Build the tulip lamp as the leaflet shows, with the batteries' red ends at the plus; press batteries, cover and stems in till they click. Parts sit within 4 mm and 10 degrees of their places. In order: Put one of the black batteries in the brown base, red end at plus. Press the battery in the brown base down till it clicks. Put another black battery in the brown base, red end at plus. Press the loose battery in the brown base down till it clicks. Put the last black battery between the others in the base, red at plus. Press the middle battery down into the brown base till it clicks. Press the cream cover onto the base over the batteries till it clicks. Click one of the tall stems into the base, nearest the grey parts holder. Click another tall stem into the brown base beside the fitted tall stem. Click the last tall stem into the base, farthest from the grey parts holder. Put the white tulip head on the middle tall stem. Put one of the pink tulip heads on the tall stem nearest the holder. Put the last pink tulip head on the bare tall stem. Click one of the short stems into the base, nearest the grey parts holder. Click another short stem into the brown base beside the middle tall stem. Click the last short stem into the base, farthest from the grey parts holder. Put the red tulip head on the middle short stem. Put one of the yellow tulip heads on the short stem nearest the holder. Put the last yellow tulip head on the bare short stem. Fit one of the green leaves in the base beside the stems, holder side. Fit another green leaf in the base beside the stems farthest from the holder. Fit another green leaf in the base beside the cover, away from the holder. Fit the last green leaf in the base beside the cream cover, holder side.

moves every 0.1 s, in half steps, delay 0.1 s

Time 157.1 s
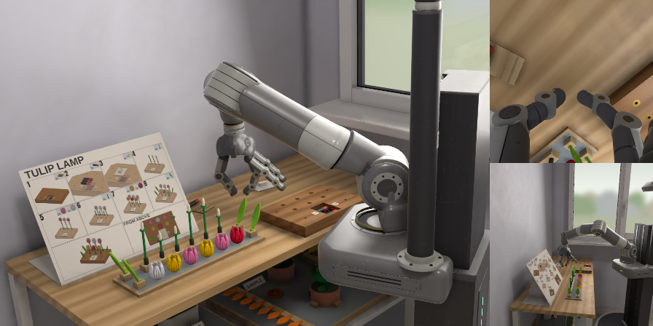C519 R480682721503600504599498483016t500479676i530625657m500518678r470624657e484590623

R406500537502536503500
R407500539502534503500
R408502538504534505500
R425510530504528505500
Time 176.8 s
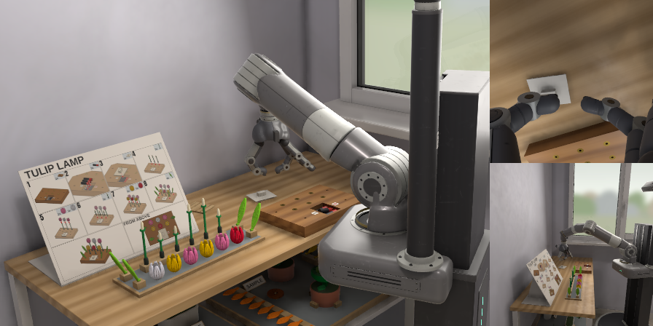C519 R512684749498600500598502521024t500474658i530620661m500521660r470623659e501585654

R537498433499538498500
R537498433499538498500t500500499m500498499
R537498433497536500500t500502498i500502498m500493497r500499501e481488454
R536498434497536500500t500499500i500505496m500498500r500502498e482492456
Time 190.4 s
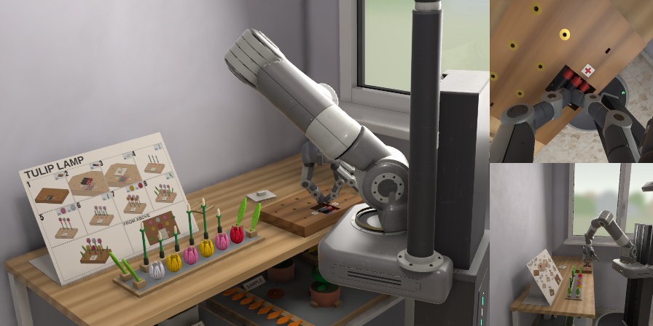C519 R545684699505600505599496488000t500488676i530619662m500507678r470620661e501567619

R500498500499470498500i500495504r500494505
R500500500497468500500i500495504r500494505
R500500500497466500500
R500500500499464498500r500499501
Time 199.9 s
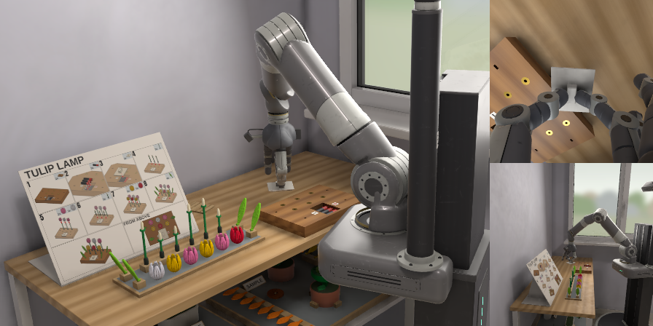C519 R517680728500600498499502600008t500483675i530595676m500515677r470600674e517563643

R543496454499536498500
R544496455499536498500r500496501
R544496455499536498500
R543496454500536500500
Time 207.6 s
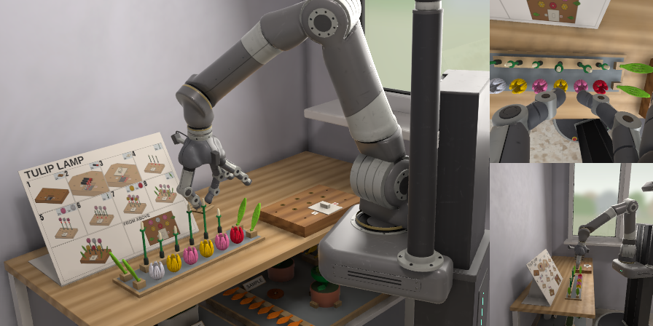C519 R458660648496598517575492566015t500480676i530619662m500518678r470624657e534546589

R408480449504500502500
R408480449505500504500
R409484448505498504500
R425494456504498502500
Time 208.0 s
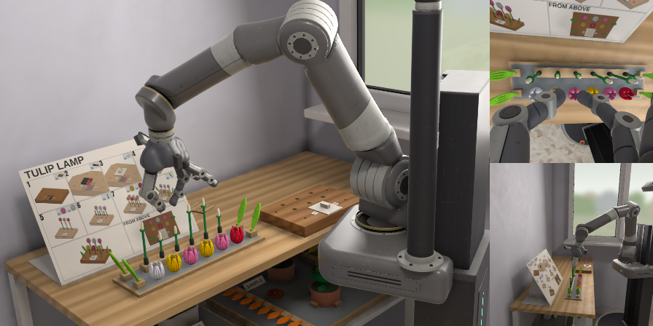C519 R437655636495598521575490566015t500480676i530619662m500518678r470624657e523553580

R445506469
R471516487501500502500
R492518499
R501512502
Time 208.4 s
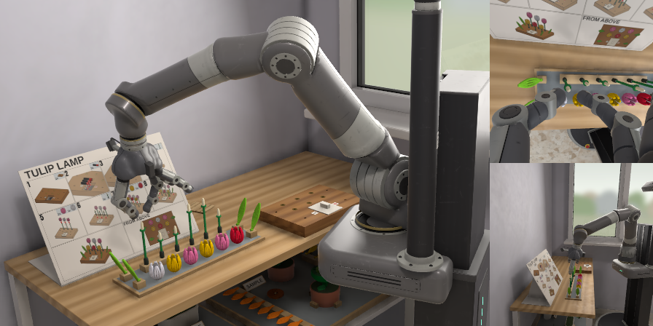C519 R427657630495597523574488566015t500480676i530619662m500518678r470624657e517558577

hold
hold
hold
R502512499
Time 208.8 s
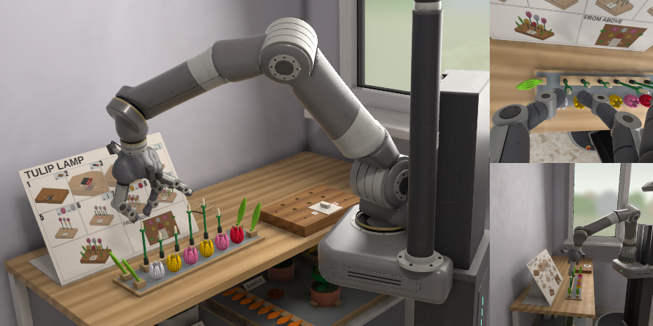C519 R427658630494597523574489566015t500480676i530619662m500518678r470624657e517558577

R502526499498502501500
R500532500
R500530500t500504500m500496500
R500520500t500505500m500495500
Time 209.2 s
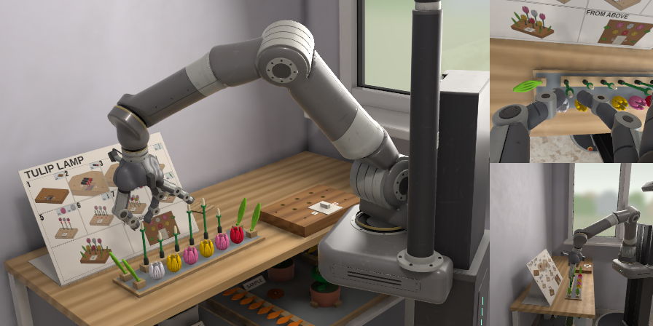C519 R427664630494597522575490565015t500480676i530619662m500518678r470624657e515559577

R501510502t500505500
R501504502t500505500m500495500
Rt500505500m500495500
Rt500501500m500499500
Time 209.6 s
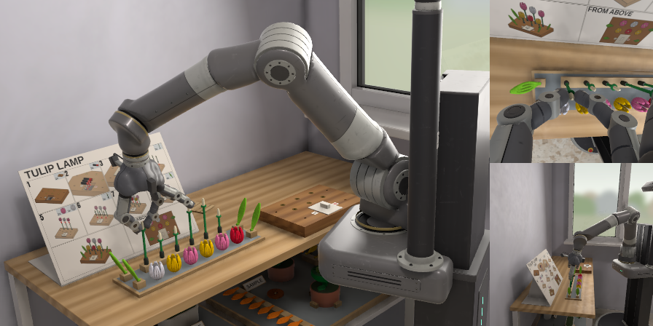C519 R427666630494597522575490565004t500485676i530619662m500513679r470624657e514560576

Rt500504498i500504496m500493497r500498502
Rt500508496i500501499m500486493r500494505
R500498500t500511495i500496503m500482492r500493506
R500482500i500494504m500484492r500492506
R503464508t500511495i500495504m500483492r500492506
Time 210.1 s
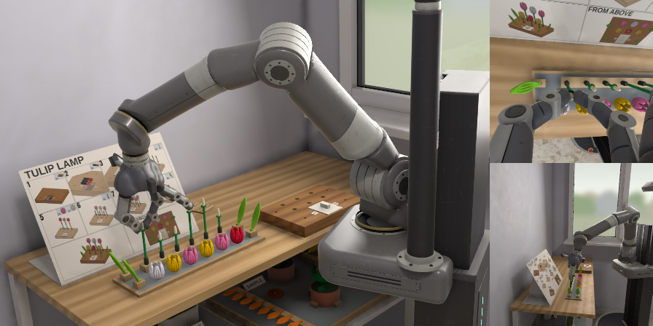C519 R427666630494597522575490565002t500486676i530616665m500511678r470620661e514560576

R513464538501500502500i500497502m500484493r500492506
R525472571r500492505
R543480585501500502500i500499500r500492505
R556486583i500498501r500492505
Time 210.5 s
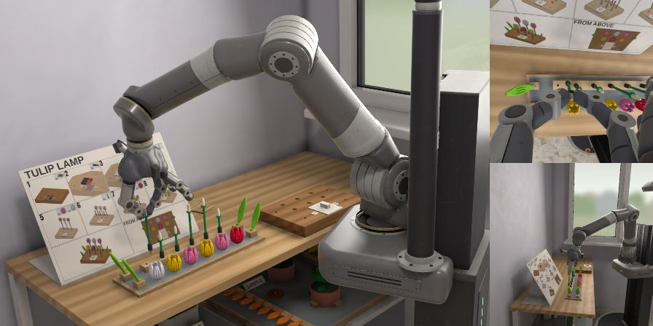C519 R431658640493597523575490565001t500486675i530608670m500511677r470609668e519555582

R566488576i500496502r500492505
R569490573i500494503r500492504
R573492573i500494503r500492504
R575492569502500499500i500494503r500494503
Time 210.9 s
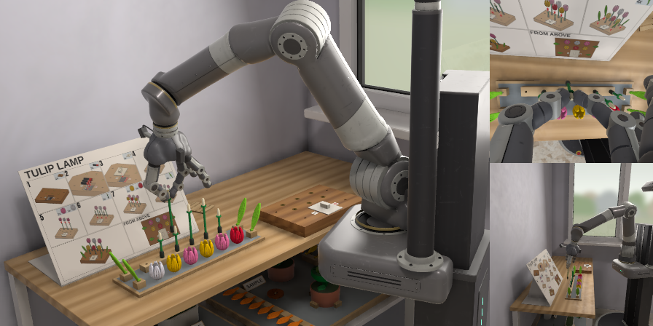C519 R444656656492597523575490565001t500486675i530605672m500511677r470601673e524550589

R577492570i500494503r500496502
R575492569
R577492568i500496502
R577492565
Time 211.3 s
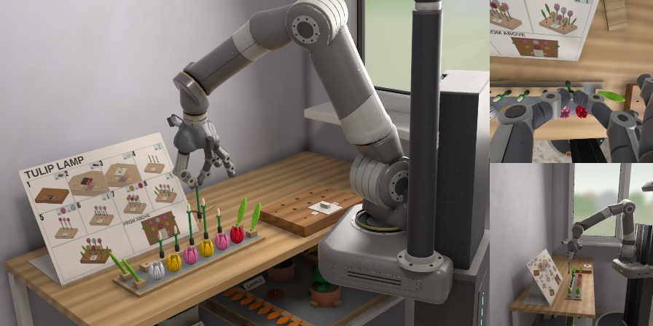C519 R463654673492597524575490566001t500486675i530597675m500511677r470595676e536544598

R579494564
R581494562
R582494561
R585494559500502497500
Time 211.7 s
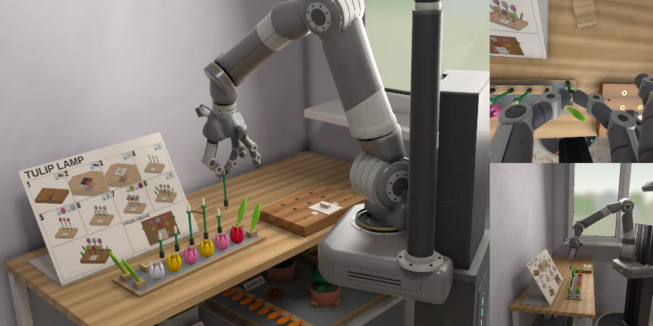C519 R481653688492597524575490566001t500486675i530596676m500511677r470595676e545541605

R586496556
R587498550
R588498549499500498500
R587502548
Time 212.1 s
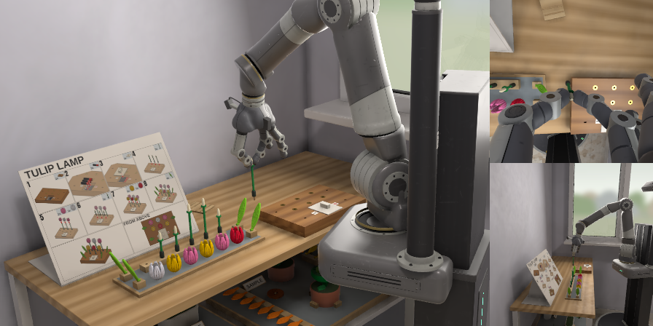C519 R498652699493597524575489565001t500486675i530596676m500511677r470595676e551540609

R577508540
R561510532
R533514518
R509518506
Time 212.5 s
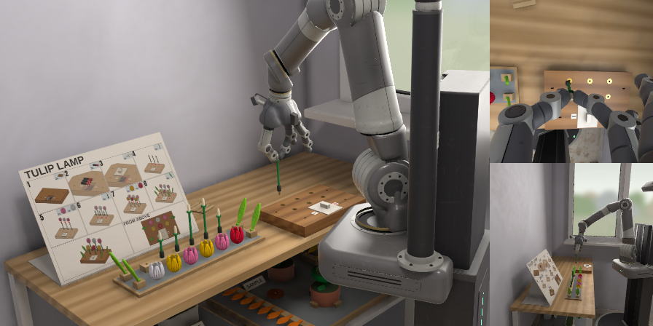C519 R515654708493597523575490565001t500486675i530596676m500511677r470595676e554540612

R498514501
hold
hold
hold
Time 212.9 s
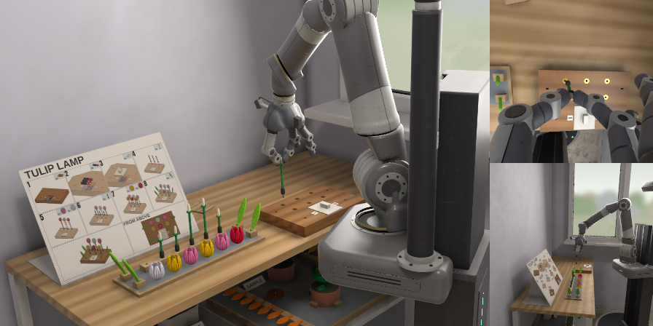C519 R516656709494597523575489565001t500486675i530596676m500511677r470595676e551540612

R499508498496500501500
R502518499492500503500
R501520502
R501516502
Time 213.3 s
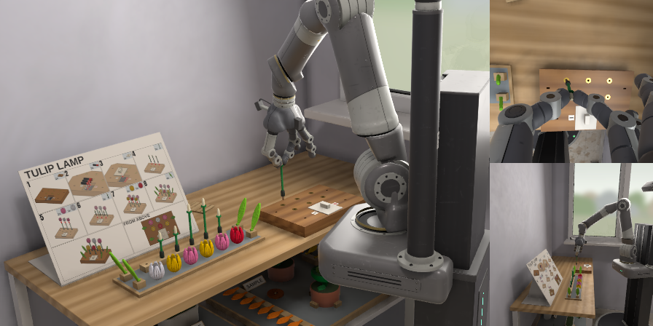C519 R516659709493598520575492565001t500486675i530596676m500511677r470595676e546541614

R502510499
R499508498
R500508500
R500510500
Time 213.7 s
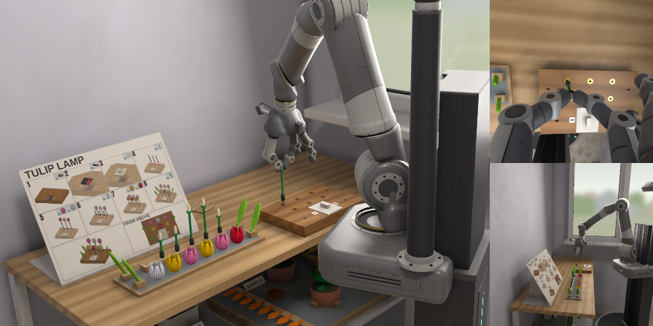C519 R516661708492598520575493566001t500486675i530596676m500511677r470595676e545542614

hold
R500502500
hold
hold
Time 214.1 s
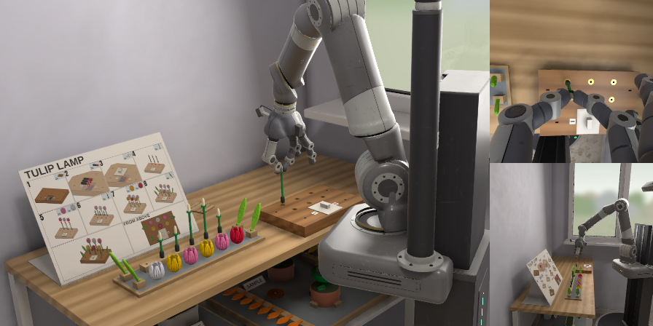C519 R516663708492598520575493566001t500486675i530596676m500511677r470595676e544542615

R500508500t500513494i500499500m500481491
R500516500t500514494m500480491
R498522501
R500522503
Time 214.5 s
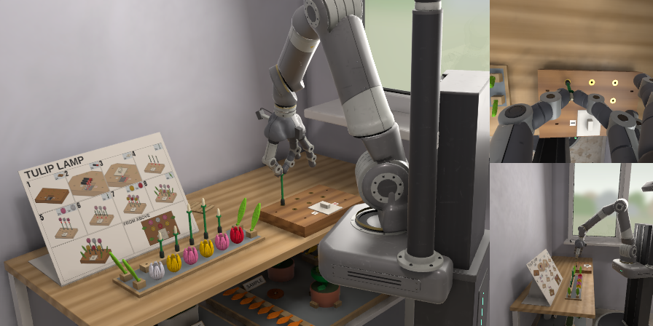C519 R516665709492598520575492565001t500487675i530595676m500511677r470595676e542543615

R500522500
R498518501m500480491
R500506500
R502496499
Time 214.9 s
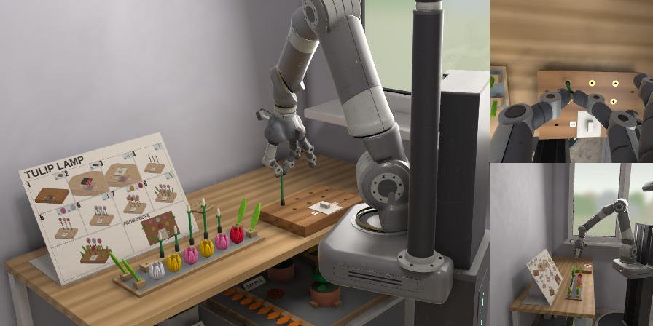C519 R516665708492598520575492566001t500487675i530595676m500511677r470595676e542543615

R502494499
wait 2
R500498500t500510496m500484493
R500500500t500504499m500495498
Rt500499500m500501500
Rt500498500m500502500
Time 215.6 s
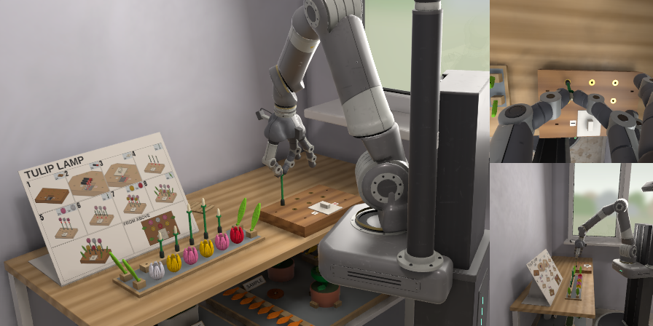C519 R516665708492598520575493566004t500485676i530595676m500513678r470595676e543542615

Rt500497500m500503500
R500496500t500496500m500504500
R500476500t500496500
R496454498i500509496r500508496
R479446481501494502500t500498500i500519490m500502500r500518490
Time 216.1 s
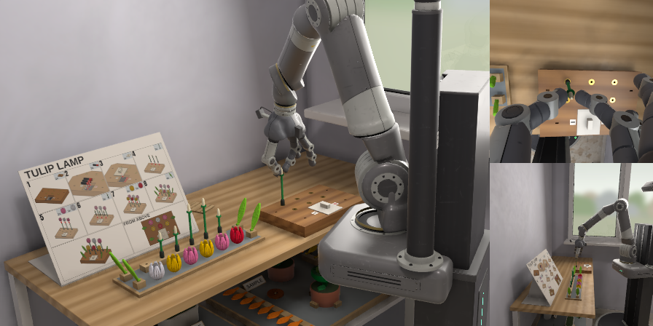C519 R516661708492598520575492565012t500481676i530595676m500516678r470595676e547541614

R457454462500488500500i500523486r500520488
R439474448502482499500t500499500i500518487r500518488
R428492439502478499500i500511492m500501500r500513490
R424500434500478500500t500499500i500507494r500509493
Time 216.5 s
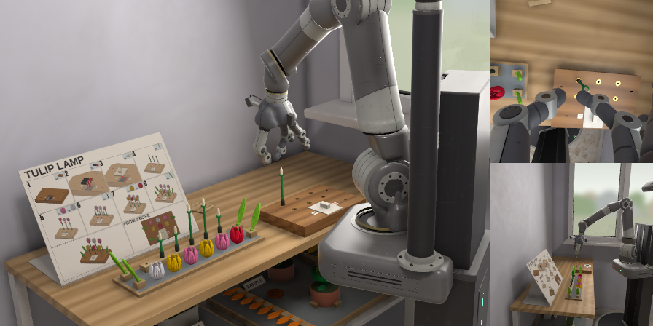C519 R507653701490597520569492572014t500480676i530616664m500518678r470615665e558539612

R423502432500478500500i500505496r500506495
R421502434502478499500
R423500435500478500500
R423500435500478500500
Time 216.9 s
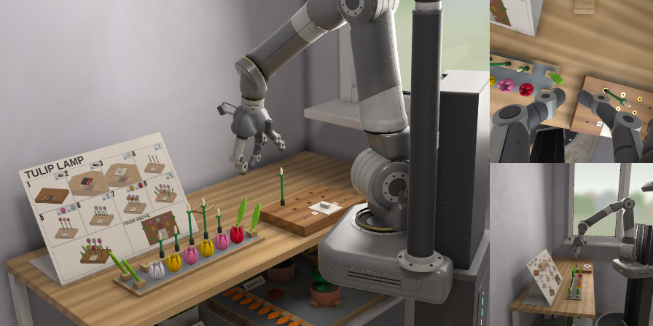C519 R488653684488597520554490583016t500479676i530625657m500518678r470624657e559539610

R424502434500478500500
R423502432500478500500e466504478
R427502437501478502500e462504476
R439510448501482502500e465506479
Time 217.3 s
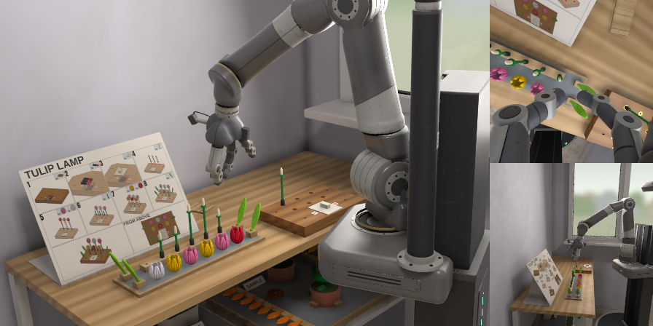C519 R471653669485597518539489591016t500479676i530625657m500518678r470624657e551540605

R458518464500488500500
R477522482498492501500
R494520495
R501512502
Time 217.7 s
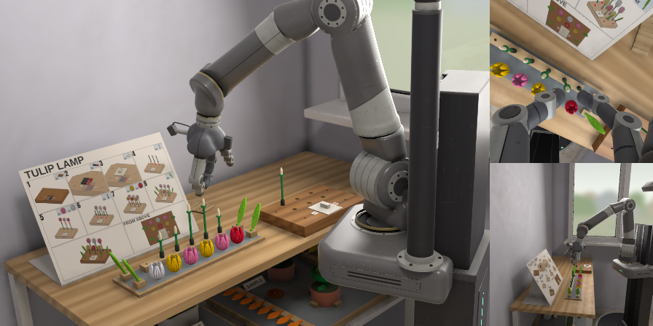C519 R463657662484597517531489594016t500479676i530625657m500518678r470624657e545541602

hold
R501500502
hold
R503502500
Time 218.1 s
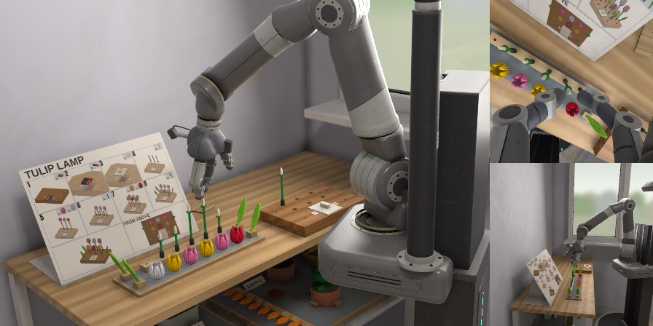C519 R463658663483597516531489594016t500479676i530625657m500518678r470624657e545541603

R502514499500502500500
R499526498
R499530498
R500528500t500504500m500496500
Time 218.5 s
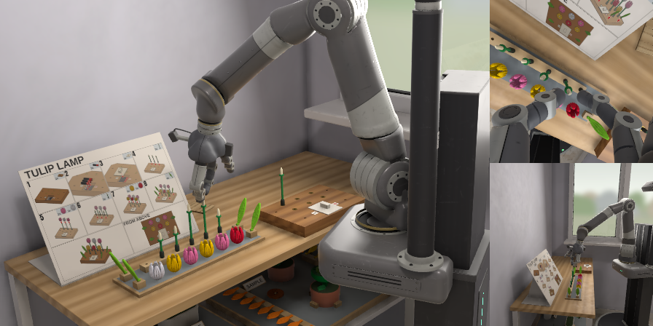C519 R463662662484597517532489594016t500479676i530625657m500518678r470624657e541542602

R503520500t500505500
R500512500t500505500m500496500
Rt500505500m500495500
R500502500t500505500
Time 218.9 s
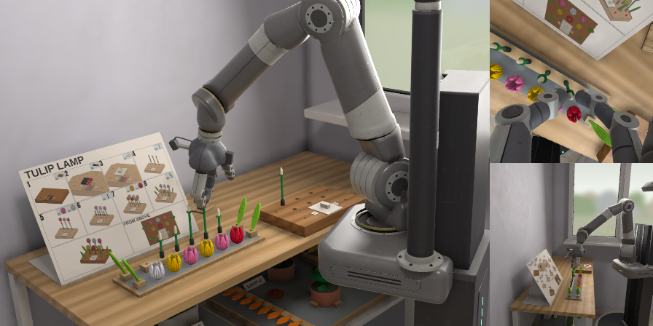C519 R463666663483597517532489594008t500483676i530625657m500515678r470624657e539543601

Rt500501500m500499500
Rt500504498i500499501m500494497r500499501
Rt500508496i500496504m500487494r500493506
R500498500t500511495i500491507m500483492
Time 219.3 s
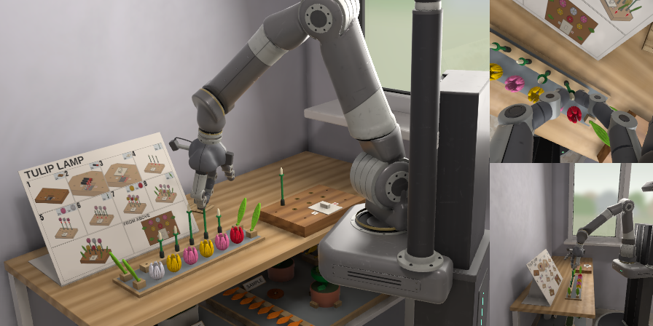C519 R463666662483597517532489594004t500486676i530624658m500513678r470624658e539543601

R500480500i500491507r500492506
R502464506t500510496i500492506m500484493r500492506
R513464538501500502500i500492506r500492506
R526472573502500503500i500492505r500492505
